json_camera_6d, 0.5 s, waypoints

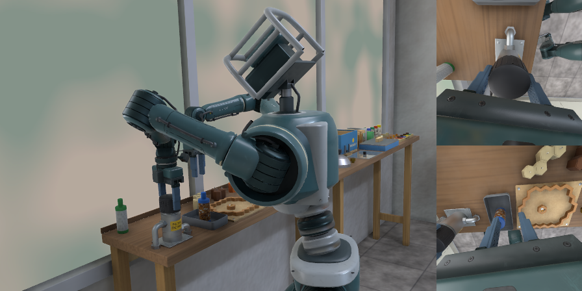R -72 98 1492, 5 99 15, 52 -16 84, 37. L -152 183 1299, 6 98 17, 63 9 -77, 65. Base. Camera 1379, -5 -99 -16
{"right": {"position": [-0.072, 0.098, 1.492], "rotation": [-0.852, -0.038, 0.522, 0.521, -0.158, 0.839], "gripper": 0.037}, "left": {"position": [-0.152, 0.183, 1.299], "rotation": [0.770, -0.152, 0.619, 0.635, 0.089, -0.768], "gripper": 0.065}, "base": [0.000, 0.000, 0.000]}

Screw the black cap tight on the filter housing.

{"right": {"position": [-0.071, 0.098, 1.492], "rotation": [-0.852, -0.038, 0.522, 0.521, -0.158, 0.839], "gripper": 0.037}, "left": {"position": [-0.152, 0.184, 1.299], "rotation": [0.869, 0.037, -0.493, -0.491, 0.181, -0.852], "gripper": 0.057}, "base": [0.000, 0.000, 0.000]}
